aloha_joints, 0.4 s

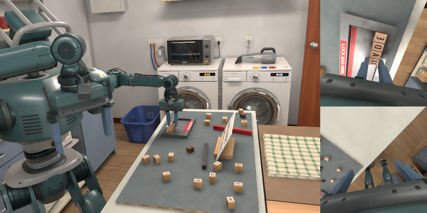R joints 126 13 -103 71 -56 98 -124, 478 -44 1175, 0 0 -100, 0 -100 0, 110. L joints 97 143 -98 117 83 -89 -82, 76 579 904, -1 0 -100, -84 -55 1, 25. Torso joints 377. Base. Camera 1075 -293 1456, -74 59 -33, 64 76 -7
[1.695, 2.496, -1.717, 2.042, 1.441, -1.562, -1.437, 0.23, 2.202, 0.228, -1.797, 1.235, -0.970, 1.712, -2.162, 1.00, 0.377, 0.000, 0.000, 0.000]

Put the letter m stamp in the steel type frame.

[1.695, 2.497, -1.722, 2.047, 1.436, -1.556, -1.430, 0.36, 2.202, 0.228, -1.797, 1.235, -0.970, 1.712, -2.162, 1.00, 0.377, 0.000, 0.000, 0.000]
